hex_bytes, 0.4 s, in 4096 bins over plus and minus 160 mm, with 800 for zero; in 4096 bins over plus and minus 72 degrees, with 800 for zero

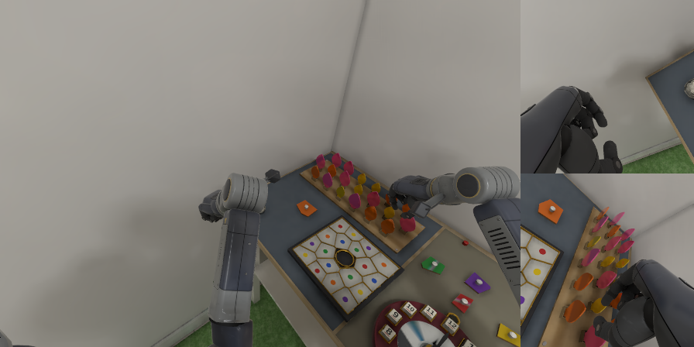R 374 511 425, 17 98 7, -39 0 92, 6, tips 16 31 123, 17 61 123, 6 43 73, -10 40 65, -21 39 59. L -92 531 404, 0 100 0, 67 0 -74, 10, tips 18 -29 106, 17 -65 108, 6 -43 74, -10 -40 66, -21 -39 60. Base. Camera 1416, 0 67 75, 100 0 0

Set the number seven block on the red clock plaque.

55C86A8987F377F7C2CE1800800800800800800800800800800800800800800800800800800800800800E4B800800800800800800800800800800800800800800800800800800
